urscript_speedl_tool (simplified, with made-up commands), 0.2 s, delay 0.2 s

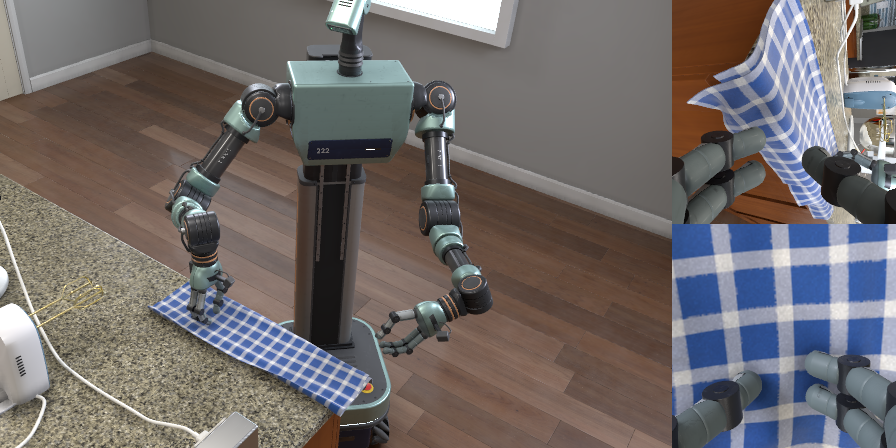R -240 1127 1248, 5 99 -9, -52 -5 -85, 26, tips 0 -22 145, 12 21 146, -12 21 147. L 173 1100 1150, -88 37 -31, -40 -92 1, 22, tips 0 20 145, 12 -19 146, -12 -19 146. Camera 2061, 3 56 83, 100 -6 0

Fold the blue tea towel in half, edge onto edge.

right: speedl(in_tool([-0.012, 0.055, 0.002, 0.02, 0.02, -0.15]), a=5)
right: rq_move(201)
right: set_thumb([0.000, 0.000, 0.000])
right: set_index([0.000, 0.000, 0.000])
right: set_middle([0.000, 0.000, 0.000])
left: speedl(in_tool([0.000, 0.000, 0.000, 0.00, 0.00, 0.00]), a=5)
left: rq_move(210)
left: set_thumb([0.000, 0.000, 0.000])
left: set_index([0.000, 0.000, 0.000])
left: set_middle([0.000, 0.000, 0.000])
